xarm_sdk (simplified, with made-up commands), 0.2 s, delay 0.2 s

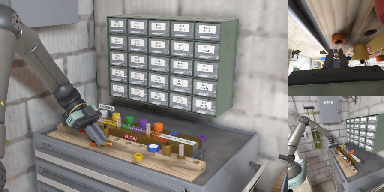R 498 45 28, -1 -75 -66, 100 -3 2, 13. Camera -329 -656 493, 81 52 -28, 54 -84 0
arm.set_servo_cartesian([498.0, 44.5, 27.6, 178.6, 48.4, 87.5])
arm.set_gripper_position(104)

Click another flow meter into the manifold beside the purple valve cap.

arm.set_servo_cartesian([512.9, 37.1, 50.8, 169.2, 36.4, 78.2])
arm.set_gripper_position(67)
